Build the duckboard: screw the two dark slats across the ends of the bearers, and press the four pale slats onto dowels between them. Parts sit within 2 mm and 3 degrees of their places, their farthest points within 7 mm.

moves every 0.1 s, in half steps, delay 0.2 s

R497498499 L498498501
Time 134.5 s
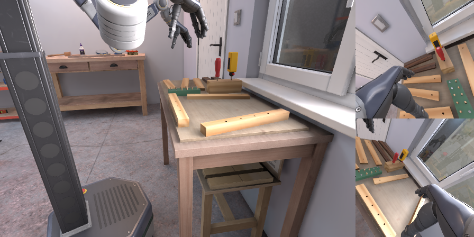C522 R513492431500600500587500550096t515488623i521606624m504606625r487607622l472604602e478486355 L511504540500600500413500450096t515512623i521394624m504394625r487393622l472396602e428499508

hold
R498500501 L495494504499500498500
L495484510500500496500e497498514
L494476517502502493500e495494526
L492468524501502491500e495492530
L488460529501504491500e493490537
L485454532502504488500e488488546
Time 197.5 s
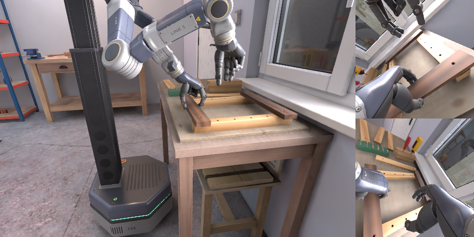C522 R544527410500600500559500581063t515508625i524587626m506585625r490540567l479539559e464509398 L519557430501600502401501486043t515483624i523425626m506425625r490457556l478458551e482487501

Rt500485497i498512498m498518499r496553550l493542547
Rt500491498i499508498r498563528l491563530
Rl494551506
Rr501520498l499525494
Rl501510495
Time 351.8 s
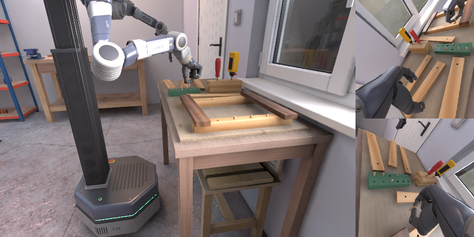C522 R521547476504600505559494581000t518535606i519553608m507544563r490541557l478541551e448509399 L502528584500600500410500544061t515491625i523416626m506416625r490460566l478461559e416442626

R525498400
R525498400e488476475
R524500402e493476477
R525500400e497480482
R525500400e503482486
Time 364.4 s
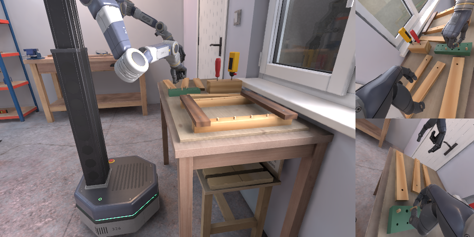C522 R504550518502600506535494593000t517535606i519553608m506544568r490540560l479540555e465516420 L502528584500600500410500544061t515491625i523416626m506416625r490460566l478461559e416441626

R575484449500510500500m500500497r500501497l500501498
R583496444500510500500
R585498443500510500500
R586498440500510500500m500501498r499501499l500501498e521474481
R585498443500510500500e524474484
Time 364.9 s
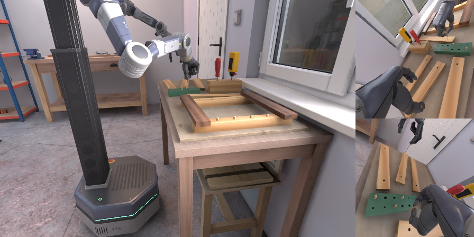C522 R526547504502600505544494590000t517535606i519553608m506544564r490541557l479541552e470510415 L502528584500600500410500544061t515491625i523416626m506416625r490460566l478461559e416441626

R585498443500512500500e524476490
R585500443500512500500r500501499e524478495
R585500443501510497500e525476499
R585498443501510497500
R585498443499510498500
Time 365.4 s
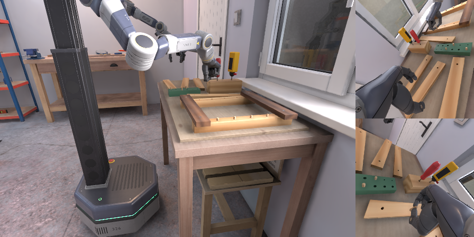C522 R548547489503600505552494585000t517535606i519553608m506545563r490542556l478541551e477503413 L502528584500600500410500544061t515491625i523416626m506416625r490460566l478461559e416441626

R581498444500510500500
R576498448500510500500
R566504455499510498500
R553512464499508498500
R535524475499506498500
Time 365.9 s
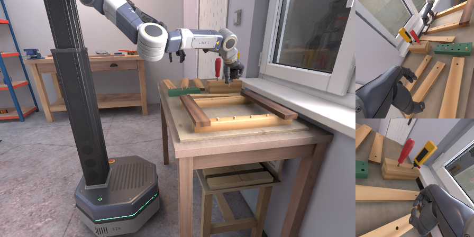C522 R572548473503600505560494580000t517535606i519553608m506545563r490542556l478541551e485497416 L502528584500600500410500544061t515491625i523416626m506416625r490460566l478461559e416441626

R519538484499506498500
R508538493
R501530497500502500500
R497516499
hold
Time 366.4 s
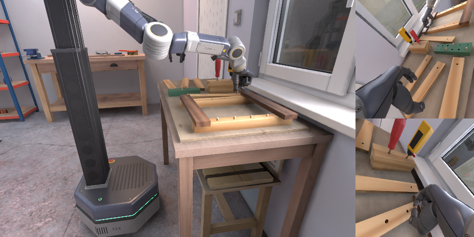C522 R576557470503600505563494577000t517535606i519553608m506545563r490542556l478541551e488497421 L502528584500600500410500544061t515491625i523416626m506416625r490460566l478461559e416441626

hold
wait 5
R498502501
R498508501
R497510499
R497510499
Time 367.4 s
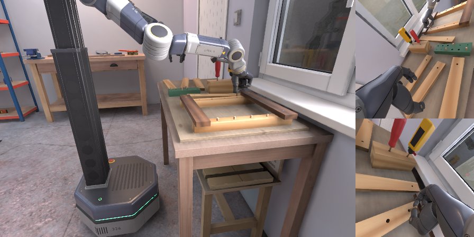C522 R576558470504600505563494577000t517535606i519553608m506545563r490542556l478541551e487498422 L502528584500600500410500544061t515491625i523416626m506416625r490460566l478461559e416441626

R497510499
R496508500
R497504499
R497504499
hold
